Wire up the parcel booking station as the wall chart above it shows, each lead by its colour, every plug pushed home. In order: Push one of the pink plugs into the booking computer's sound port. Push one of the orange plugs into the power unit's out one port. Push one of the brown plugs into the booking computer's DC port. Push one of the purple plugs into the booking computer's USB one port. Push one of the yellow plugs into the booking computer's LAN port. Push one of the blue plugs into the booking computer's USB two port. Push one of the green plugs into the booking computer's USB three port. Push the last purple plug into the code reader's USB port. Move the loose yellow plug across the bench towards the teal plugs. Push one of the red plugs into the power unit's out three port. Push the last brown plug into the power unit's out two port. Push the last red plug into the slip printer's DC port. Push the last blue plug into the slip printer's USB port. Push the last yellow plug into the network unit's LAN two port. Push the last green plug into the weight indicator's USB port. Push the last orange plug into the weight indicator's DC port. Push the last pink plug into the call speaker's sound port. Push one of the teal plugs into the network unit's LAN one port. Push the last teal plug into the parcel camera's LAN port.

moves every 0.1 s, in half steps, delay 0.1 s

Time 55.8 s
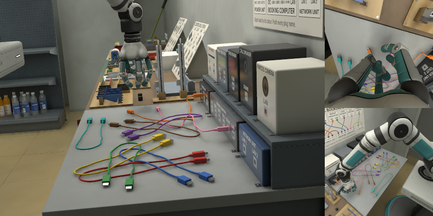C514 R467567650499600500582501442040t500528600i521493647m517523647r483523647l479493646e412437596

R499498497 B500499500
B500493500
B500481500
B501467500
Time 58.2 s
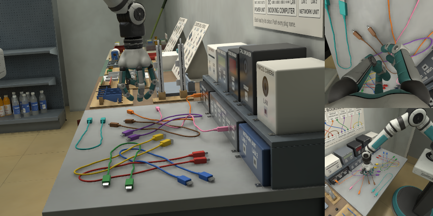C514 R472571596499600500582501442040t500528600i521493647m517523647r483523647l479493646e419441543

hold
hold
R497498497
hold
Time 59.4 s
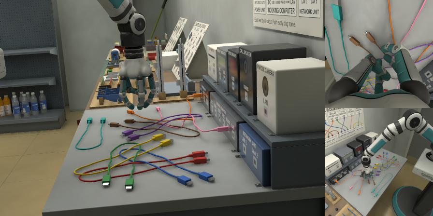C514 R472575597499600500582501442031t500528600i521493647m512517647r488517647l479493646e419442544

hold
hold
R478520506501496498500
R462544513501494498500
R467552512
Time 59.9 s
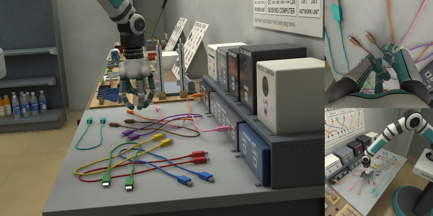C514 R469578598500600500583500444030t500528600i521493647m512516647r488517647l479493646e419444546

R484544507500498500500
R494532500
R498520499
R498508499
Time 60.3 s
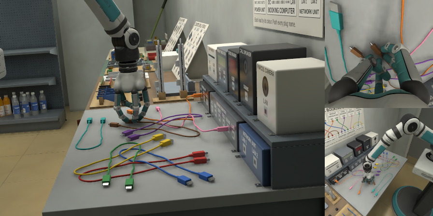C514 R466587600500600500584500445030t500528600i521493647m512516647r488517647l479493646e420449549

hold
hold
hold
hold
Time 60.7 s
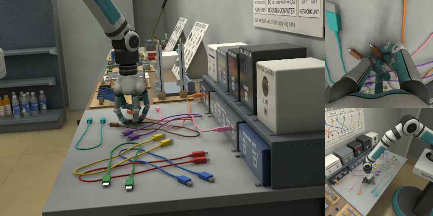C514 R466588600500600500583500445030t500528600i521493647m512516647r488517647l479493646e420449549

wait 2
Ri494502500l506502500
hold
Ri494502500
Ri494502500l506502500
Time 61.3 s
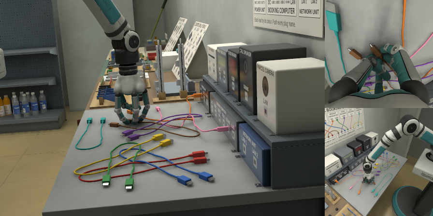C514 R466588600500600500583500445030t500528600i517495647m512516647r488517647l483494647e420449549

Ri494502500l506502500
Rl506502500
Ri494502498l506502499
R499498497i491502497
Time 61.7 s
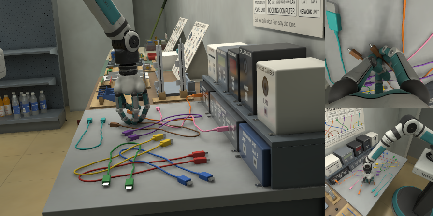C514 R466588600500600500583500445030t500528600i513496648m512516647r488517647l487496648e420449549

Ri490502495l508501498
Ri488502494l509501497
Rl512501495
Ri488501494
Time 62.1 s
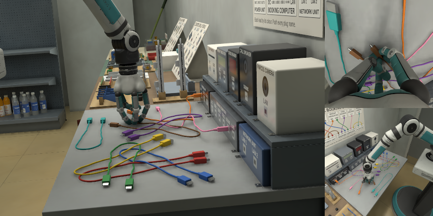C514 R466587600500600500583500445030t500528600i512497648m512516647r488517647l487497649e420449549

R499496497
R501472498501496498500
R505448498501490498500
R509442499502464496500
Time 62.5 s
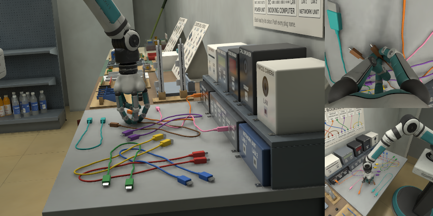C514 R467584600500600500585500447030t500528600i512497648m512516647r488517647l488497649e419445547

R510454497500438494500
R512462498499426493500
R514462497499424493500
R516462498499424491500
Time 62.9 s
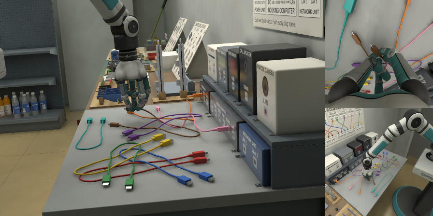C514 R469575600504600501599496488030t500528600i512497648m512516647r488517647l488497649e416440545

R516464498497424490500
R520470497496422490500
R528478496493422491500
R534486496493424491500
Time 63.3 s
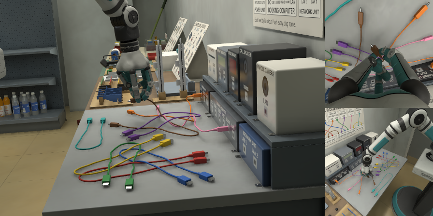C514 R474568600510599503589490544030t500528600i512497648m512516647r488517647l488496649e416437542

R538492498491424490500
R538494498491424490500
R536496497489424489500
R538496498489424489500
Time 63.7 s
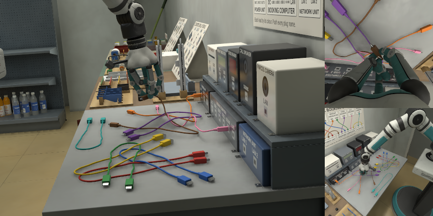C514 R482567600514599504551489585030t500528600i512497648m512516647r488517647l488496649e418439542

R538498498489424489500
R538498496487424488500
R538498498486426488500
R538498498485426490500
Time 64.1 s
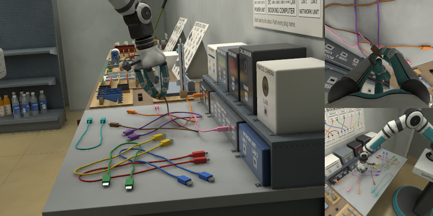C514 R491567599520598504497496600030t500528600i512497648m512516647r488517647l488496649e421442542

R538500498483426489500
R536504495483426489500
R536506497482426491500
R531514498480426492500
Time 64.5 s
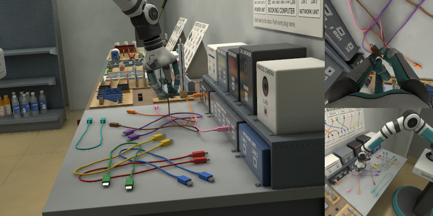C514 R499568599525597505446510584030t500528600i512497648m512516647r488517647l488496649e424445542

R524524499478426491500
R518528499477426493500
R516530498479426494500
R517532496479426494500
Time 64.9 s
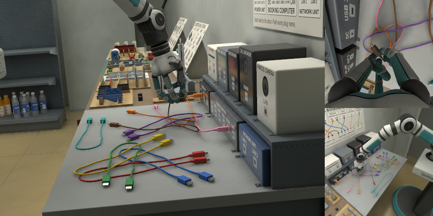C514 R505573600527596503412524540030t500528600i512497648m512516647r488517647l488496649e427452544

R518530499479430494500
R522534498483448495500
R526534500490470498500
R518522499496486498500
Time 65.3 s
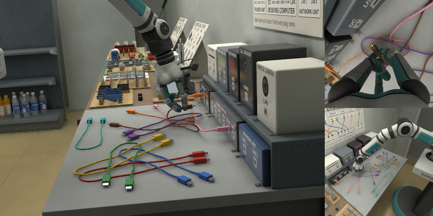C514 R510581600529596502404529496030t500528600i512497648m512516647r488517647l488496649e430460545

R504506500
hold
hold
hold
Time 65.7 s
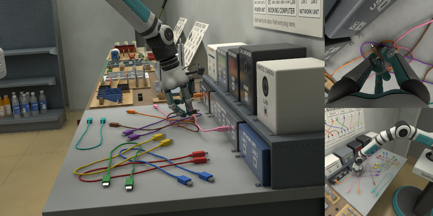C514 R511583600529596503405529492030t500528600i512497648m512516647r488517647l488496649e431461546

hold
hold
hold
hold
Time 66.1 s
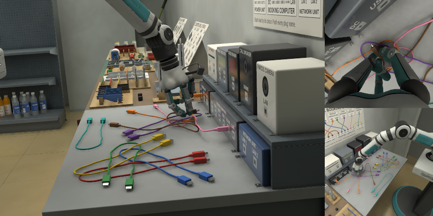C514 R511583600529596503405530492030t500528600i512497648m512516647r488517647l488496649e431461546

hold
R516502493501494487500
R532506489502490475500
R533504492503492482500
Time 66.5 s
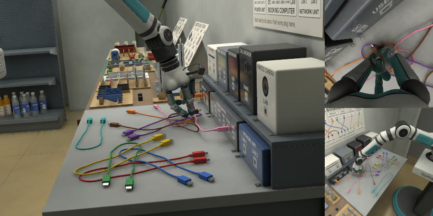C514 R515584599537593504408538488030t500528600i512497648m512516647r488517647l488496649e431461545

R527498498503496493500
R523496501
R520498499
R516498498
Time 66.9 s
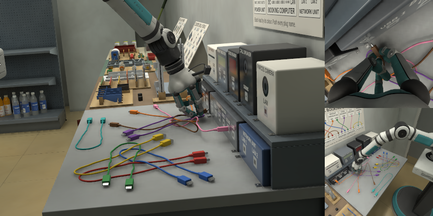C514 R520584599540592506409540487030t500528600i512497648m512516647r488517647l487496649e433463545

R512496498
R506492500
R503486499500502500500
R501482498500504500500
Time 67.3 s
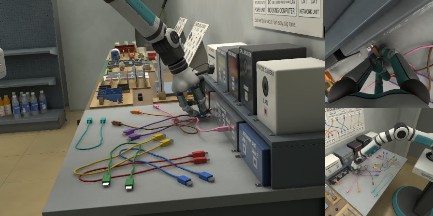C514 R522583599540592506409540488030t500528600i511499648m512516647r488517647l487498649e433464545

R501482498501504498500
hold
hold
R498496499
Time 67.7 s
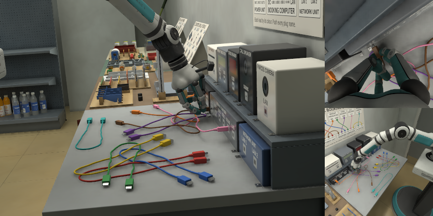C514 R522581599540591505409541489030t500528600i511499648m512516647r488517647l487498649e433463544

hold
hold
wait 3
Ri498496498m496495500r503495500l502496498
Ri498494499l501494499
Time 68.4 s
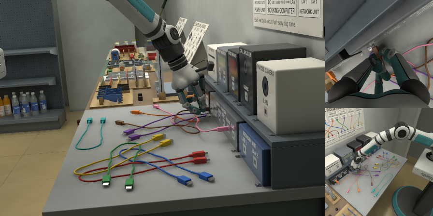C514 R522581599540591505409541490029t500528600i511498648m512516647r488516647l487498649e433463545

Ri497492499r504495500l502492499
Ri494494497r505495499l506495497
Ri492496496m499498499r506495498l508499495
Ri491500495m498498499r507494497l511504494
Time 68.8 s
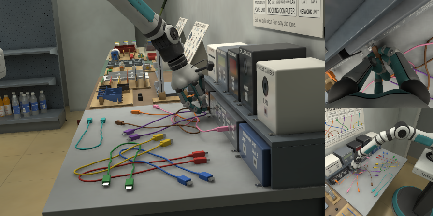C514 R522581599540591505409541490022t500528600i512494647m509512647r491511648l487492648e433463545

hold
Ri497504499m499500500r500500499l504506499
Ri495506498r498503499l506509497
Ri495507498m498499499r496504500l507511496
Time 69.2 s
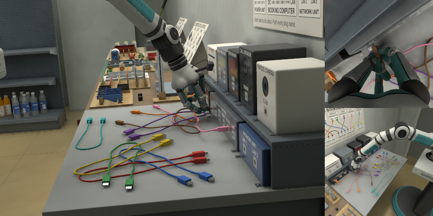C514 R522581599541591505409541490024t500528600i513496648m509513648r491513648l487495649e433463545

R499498497i494506498m498498498r498502499l509511494
Ri492503497m497494497r501497498l511508493
Ri489500495m497491495r503494498l511503494
hold
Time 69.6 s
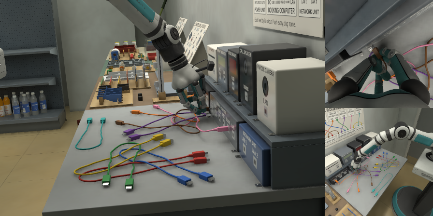C514 R523581599541591505409541490027t500528600i512499648m510514648r489515647l487501648e433463544

hold
Ri499498499m497497499r504496499l505495498
R501498498500502500500i500497499m496496499r505494498l506492497
R505498498500506500500i500497499m494495498r506493497l507492497
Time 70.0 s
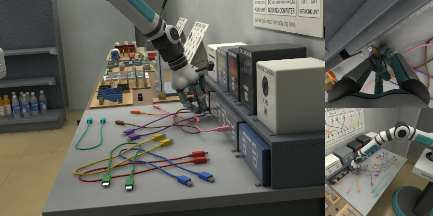C514 R522581599540591505409541490024t500528600i513496649m510512648r491513648l487497648e433463545

R510494497501506498500i498498498m492494496r507492495l509493495
R512490498500504496500i494500496m490494494l511495494
R514488497500502494500i490502495m489495495r506493495l513496494
R518488499502500490500
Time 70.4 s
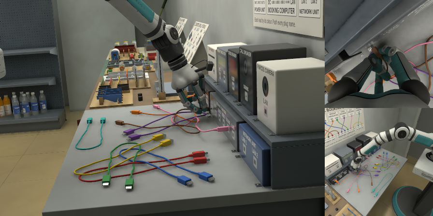C514 R522581599541591503409541492023t500528600i513495648m511512648r492512647l488496647e432464545

R520486499502500484500i496502499m497499499r500499500l503501500
R520488499502500473500i493503498m495498497r500497499l505501499
R517490500504502469500i492502497m493496496r501495497l507499498
R510496502504500469500i490501495m491489494r502494496l510496496
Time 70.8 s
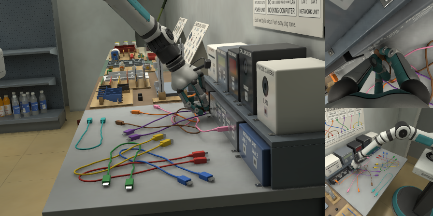C514 R525580599554584504416554493031t500528600i512497648m513522650r490514648l488500648e431461546

R509494504502500473500i488500494m491488494r504493496l512494495
R507494503502500484500i494500497r506493495l511494495
hold
R502496496
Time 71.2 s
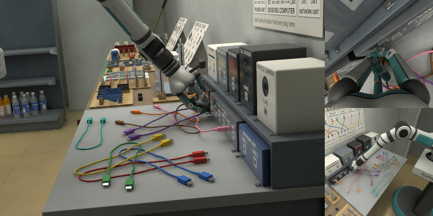C514 R526579600563577505423564494025t500528599i506497645m511515648r488507645l494492646e430461547

hold
hold
Ri506499501m501503500r497505500l492505501
Rm503505500
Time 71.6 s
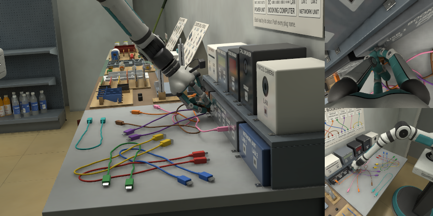C514 R526579599564577505423564494026t500528600i507497645m512516649r488508645l494492646e430461547

Rm504505500r497505500l493503501
Ri506499501m504504500r497505500l494500501
Ri506498500m502502500r496505499l494498500
Ri506498500r497505500l494498500
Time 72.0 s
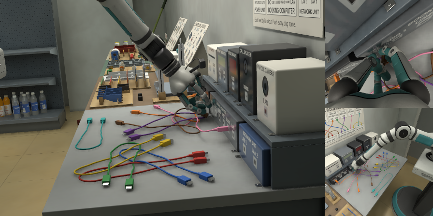C514 R526579599564577505423564494035t500528600i514496646m516521649r484514645l485495647e430461547

Ri506498500m500501499r498508501l494498500
Ri506498501r500507502
hold
Rm501501499
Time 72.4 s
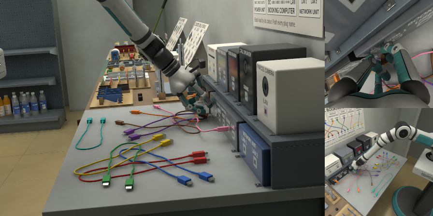C514 R526579599564577505423564494039t500528600i520493647m516522648r483522646l479493647e430461547

Ri501500500
hold
hold
R493502497499500508500
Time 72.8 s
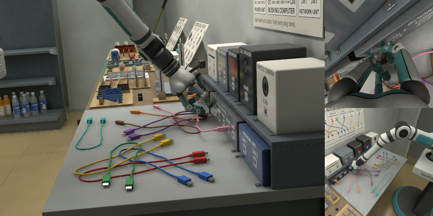C514 R526579599564577505423564494040t500528600i521493647m517522647r483522646l479493647e430461547

R486506498499500519500
R484506498499500523500
R482502497499500523500
R482500497498500525500
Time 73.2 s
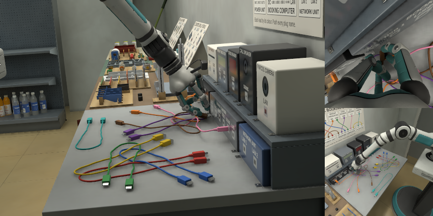C514 R523581599552586504415552493040t500528600i521493647m517523647r483522646l479493647e431461546

R484500498498500525500
R489500500500500517500
hold
hold
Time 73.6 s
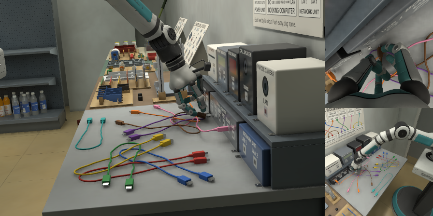C514 R521581599541591503409541493040t500528600i521493647m517523647r483522646l479493647e432462545

Rr501501501
Rm496495500r504496501
hold
Rm496495500r504495500
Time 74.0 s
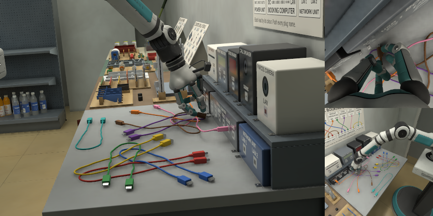C514 R521581599541591503409541493036t500528600i521493647m514520647r485520647l479493647e432462545

Rr503496500
hold
hold
Rr501499499
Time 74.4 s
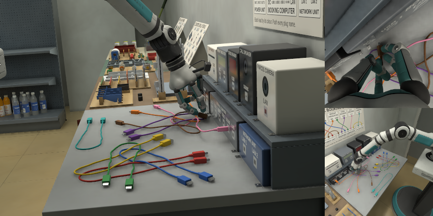C514 R521581599541591503409541493031t500528600i521493647m512517647r488517647l479493647e432462545

hold
hold
hold
hold
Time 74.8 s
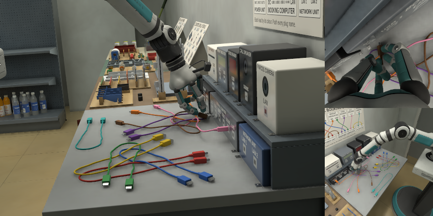C514 R521581599541591503409541493030t500528600i521493647m512517647r488516646l479493647e432462545

hold
R493488497
R491480496499502502500
R492482499501512507500
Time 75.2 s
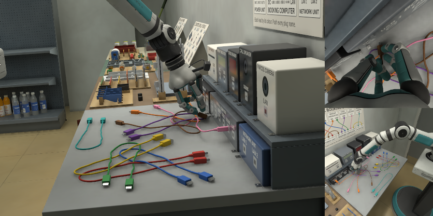C514 R520580599540591503409541493030t500528600i521493647m512517647r488516646l479493647e431461545

R493492501503524514500
R493500501501532518500
R495502502501534518500
R494500504501532518500
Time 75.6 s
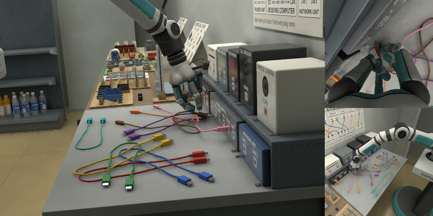C514 R519580600530595497406530513030t500528600i521493647m512517647r488516646l479493647e433466546

R493500501502530516500
R494498500502520512500
hold
R499498497500500500500
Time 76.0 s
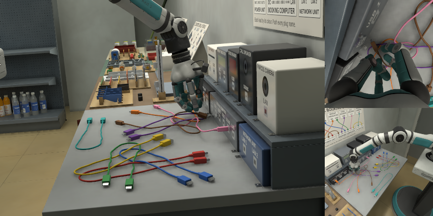C514 R517580600521598494406522528030t500528600i521493647m512517647r488516646l479493647e434471547

hold
hold
hold
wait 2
R503502499511504500500
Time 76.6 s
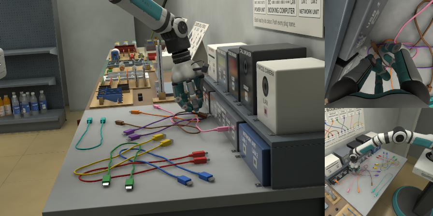C514 R518580600521598494406522527030t500528600i521493647m512517647r488516646l479493647e434471547

R506510500522506500500
R507514499525506502500
R506514500523506501500
R506518500515504500500
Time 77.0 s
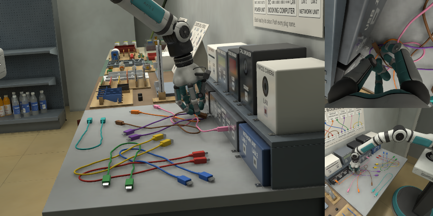C514 R519583601520598508408517534030t500528600i521493647m512517647r488516646l479493647e436469543

R503520499
R498514499502500501500
hold
hold
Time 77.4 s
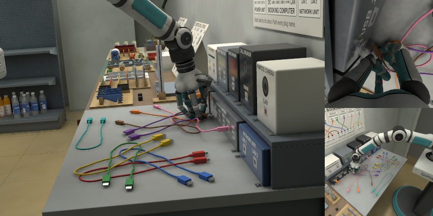C514 R520586601520597511408515535030t500528600i521493647m512517647r488516646l479493647e437471543

hold
hold
hold
hold
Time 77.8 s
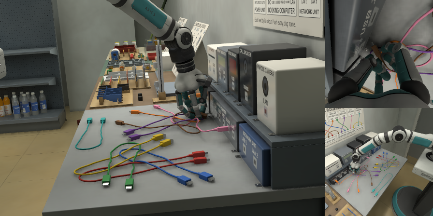C514 R520586601520597511408515535030t500528600i521493646m512517647r488516646l479493647e437471543

Ri494502500l506502500
hold
hold
Ri495502500l506502500
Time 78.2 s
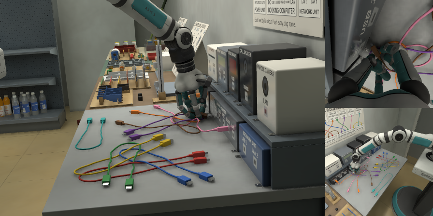C514 R520586601520597511408515535030t500528600i517494647m512517647r488516646l484495647e437471543

Ri495502500l506502500
R499498497i495502500
Ri495502499l506502499
Ri495503500l506501499
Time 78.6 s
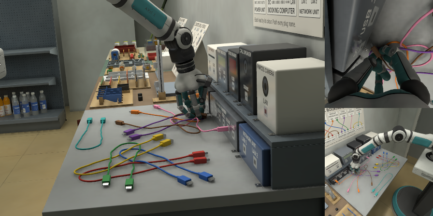C514 R520586601520597511408515535030t500528600i513496648m512517647r488516646l487497648e437471543

Ri495503500l508501498
Ri493502498l511500495
Ri489502494l512499494
Ri490501495l510498495
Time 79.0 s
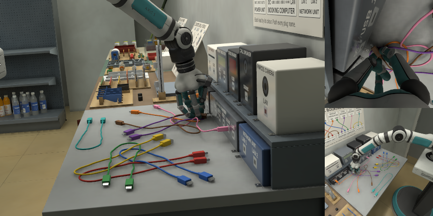C514 R520586601520597511408515535030t500528600i513497649m512517647r488516646l488497649e437471543

Ri491500496l509496496
R494490498
R493484497500498500500
R488484497495492496500
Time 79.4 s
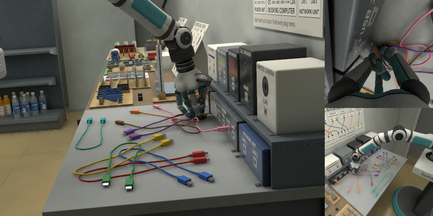C514 R519585601520597511408515535030t500528600i513496649m512517647r488516646l488494649e436469543

R486490497490486492500
R484490498489484491500
R484490496489484491500
R485490494488482487500
